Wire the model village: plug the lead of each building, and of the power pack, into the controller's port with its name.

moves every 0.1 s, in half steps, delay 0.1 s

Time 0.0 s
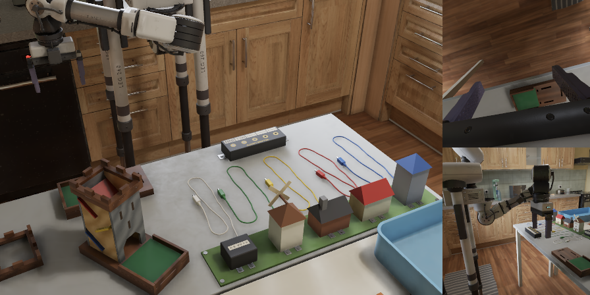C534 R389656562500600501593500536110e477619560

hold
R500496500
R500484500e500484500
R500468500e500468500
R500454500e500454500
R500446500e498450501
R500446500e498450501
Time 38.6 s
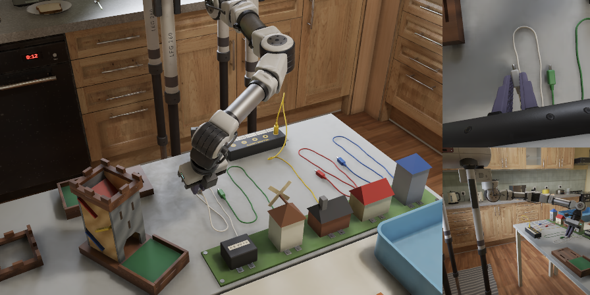C534 R483701505484591538585493552012e537634558

R540472560483480470500e571438534
R545478566482482469500e562436536
R544480569483482470500
R546482568483480470500
R545482566483480470500
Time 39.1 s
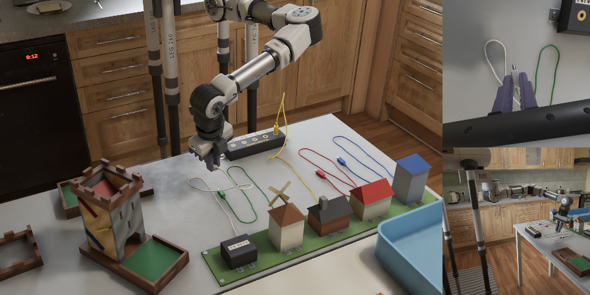C534 R494695521504597522572482567012e555619567

R546486565483480468500
R547488562483480468500
R547488560483480470500
R546490558483482470500
R548492557483480470500
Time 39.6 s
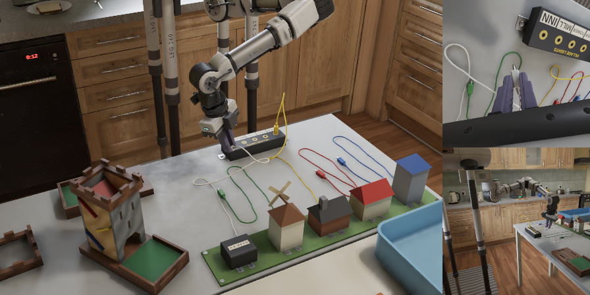C534 R506692537528596509553477582012e562605575

R546494555483480468500
R548494554483480468500
R545496554482480469500
R546496551483480470500
R544498549483480470500
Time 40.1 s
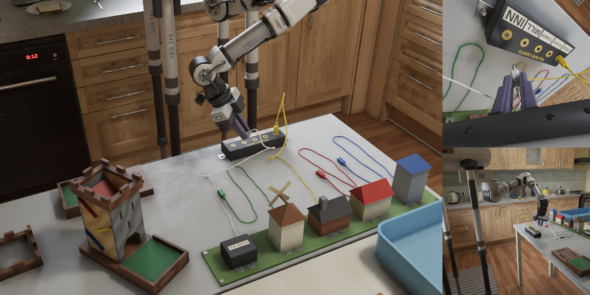C534 R518691551552586502531479593012e561596577

R543498548483480468500e485496484
R543500548483480468500
R539502546482480469500
R535506544483482470500
R525508534483482470500
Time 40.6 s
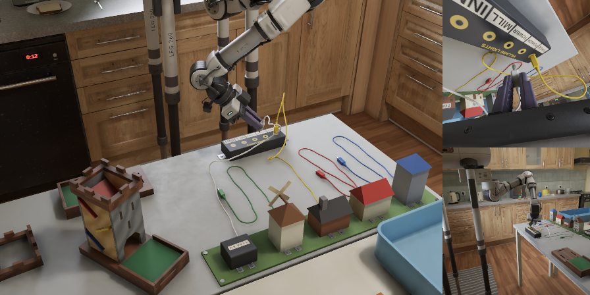C534 R529691563573569501510488599012e557595574

R516512525484482472500
R505516514486484475500
R500516507488488481500
R498510501494492489500
hold
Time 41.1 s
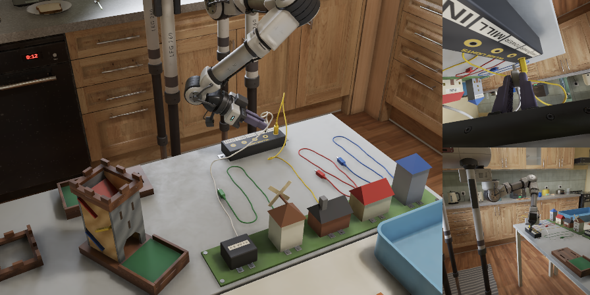C534 R532694567585552504496500600012e550603566

R500502500500500500500
hold
hold
R500508500
R500516500
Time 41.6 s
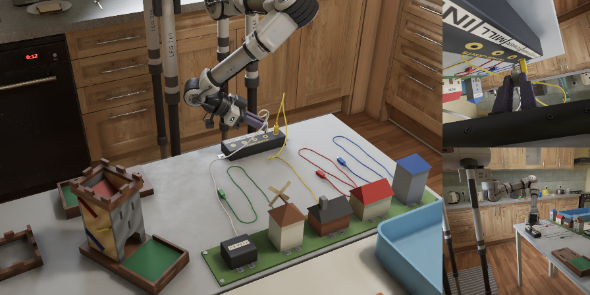C534 R532694567585552504496500600012e549604565

R498520501
R498518501
R500518500
R500518500
R500522500
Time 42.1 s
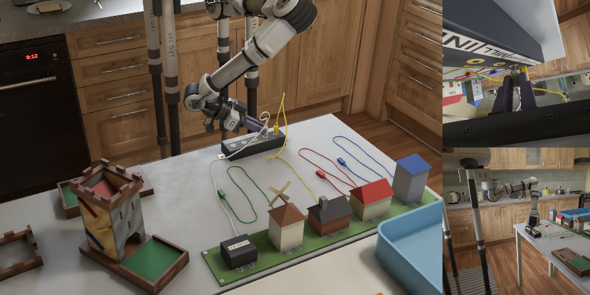C534 R532698567586551504496500600012e548607564

R498524501
hold
hold
R498508501
R498500501
R498498501
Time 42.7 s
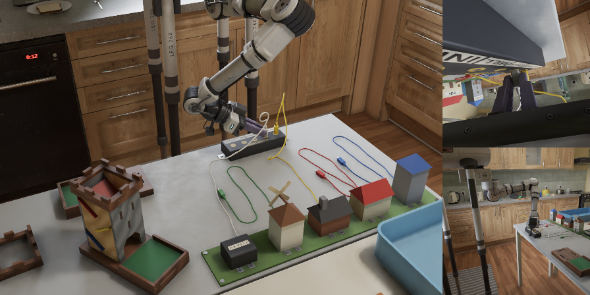C534 R532700567587550504496500600012e547609563

hold
hold
R498498501500498500528
hold
hold
hold
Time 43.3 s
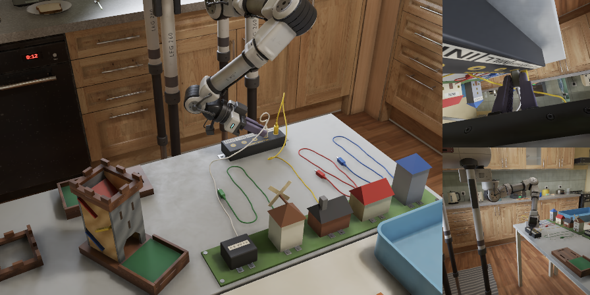C534 R532700567586551504495501600012e548608563

hold
hold
hold
hold
R470492497506506508500e482480493
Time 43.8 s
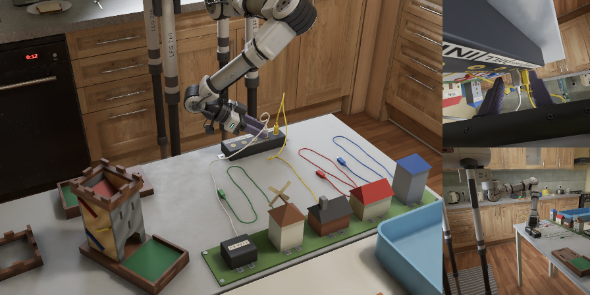C534 R532699568586551504495500600040e548608563

R442482496512514519500
R431464494518518527500
R446452498519520528500
R468440497520520530500
R483434498518520531500
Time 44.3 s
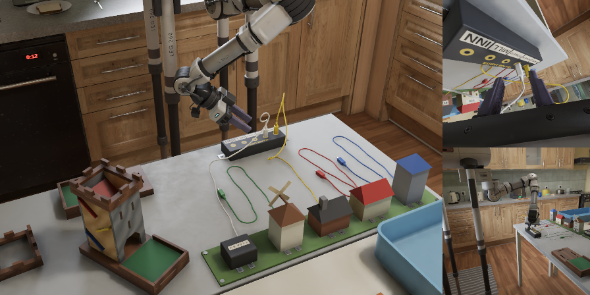C534 R519692567575566501509489599040e546600565

R498430497518520531500e572444579
R509434496520520530500e587466589
R526444491520520530500e602502599
R540452487519520528500e601516604
R552462483519520528500
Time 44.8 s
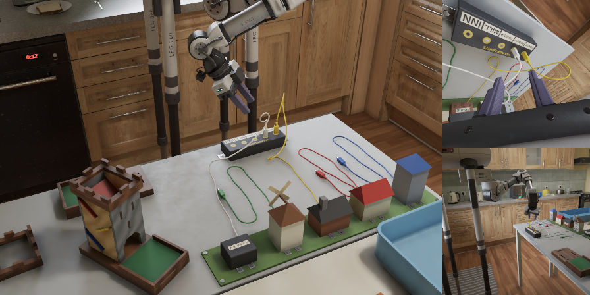C534 R521676565555584502531478592040e565589584

R563470480519520528500
R570478477520520530500
R579484475520522530500
R584492475520522530500
R585498473519522528512
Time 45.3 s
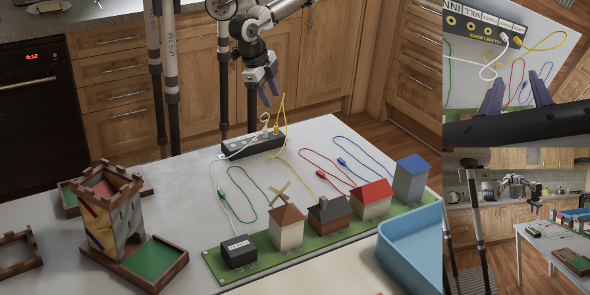C534 R538669560532594509553474581040e584593611

R584504472519520528500
R586510471519520528500
R586520471520522530500e516554511
R586528471520522530500
R586540471519522528500
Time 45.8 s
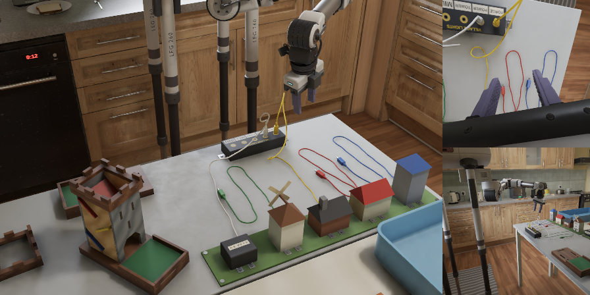C534 R559671553509597521573479565052e590603622

R586546468519522528500
R582556469520522527500
R577564469520522527500e486536438
R566576475519520528500e481538432
R553582480518520527500
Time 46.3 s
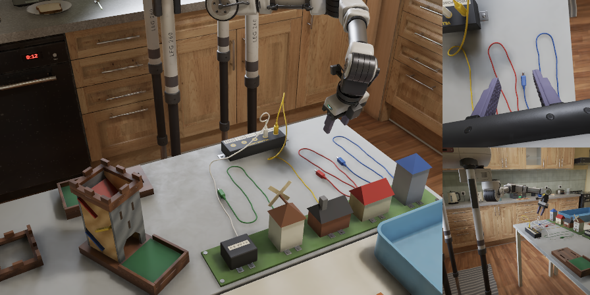C534 R580685545489592538587491548052e590616614

R527584490514516522500
R508576497511514514500
R498548501506508508500
R498520501
hold
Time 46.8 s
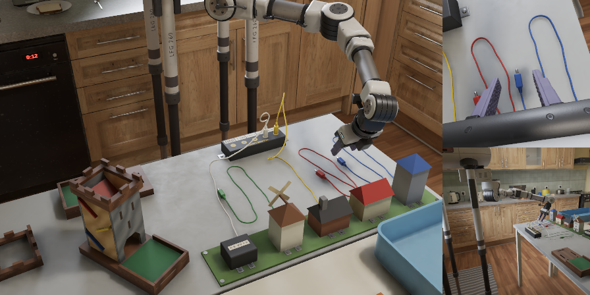C534 R585701543480585548592501538052e585628602

hold
R499522496499502498468
R501542494498504497500
R499548496
R499534498
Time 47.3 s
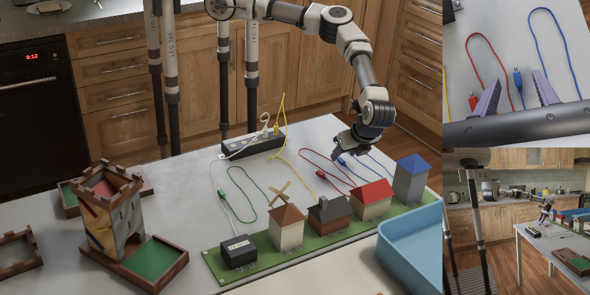C534 R585707542482586547593500536044e584630601

R500520500
R500508500500500500500
hold
hold
R500500500500500500480
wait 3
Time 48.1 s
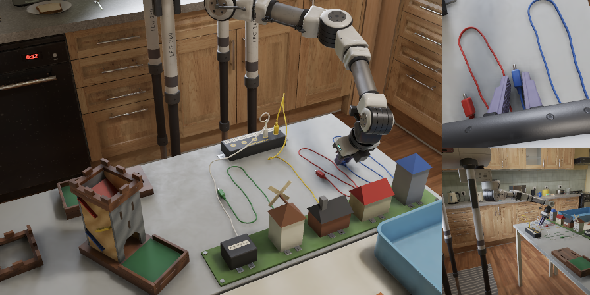C534 R585710542482586548593500536020e584633600

hold
hold
hold
hold
R502472499496496495500
R500442497492492489500
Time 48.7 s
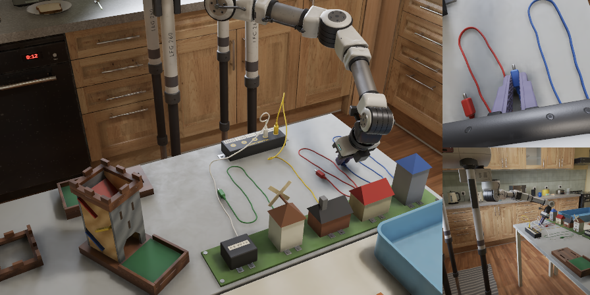C534 R585710542482586547593499537012e584633600

R494414495488488481500
R482408496486484478500
R454418492484482475500
R426438491482480473500
R403460491482480473500
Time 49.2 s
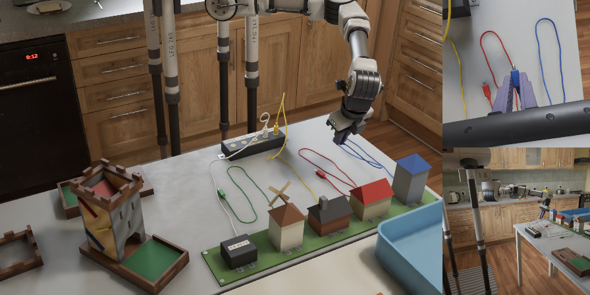C534 R579690541493593535587488549012e588619608

R396472491481480474500
R391482492482482476500
R390486493482482476500
R391490495484482475500
R398492497482480473500
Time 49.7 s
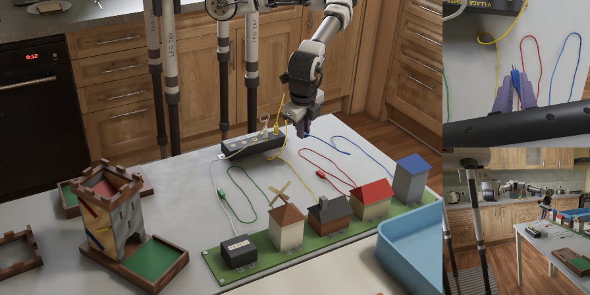C534 R552684539511597521573478564012e586609607

R408496504480480473500
R420498510480478473500
R435502516481478472500
R447504520481478472500
R458506524481480472500
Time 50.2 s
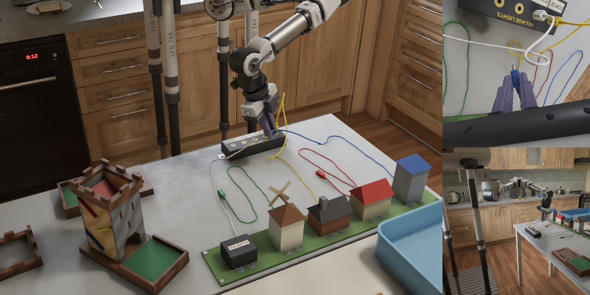C534 R532684542533594509554474580012e578602594

R467506530481480472500
R478508534481480472500
R486510538481480472500
R493512540481480472500
R496512541481478472500
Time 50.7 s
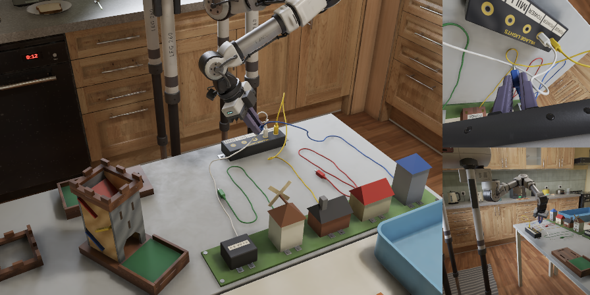C534 R525686550555584501533477592012e569599583

R497514540481478472500
R497514540481480472500e452510453
R496516538481480472500e436496448
R496514535481480472500e432498449
R496516528481480472500e436514451
